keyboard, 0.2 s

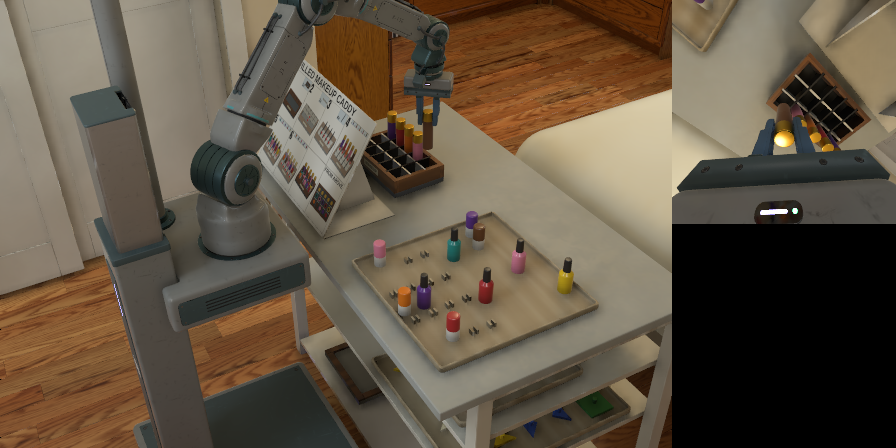R 171 984 1771, -1 100 0, -96 -1 26, 25. Camera 1161, -3 59 81, 100 5 0

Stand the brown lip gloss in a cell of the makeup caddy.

> a1 f33 s1 x10
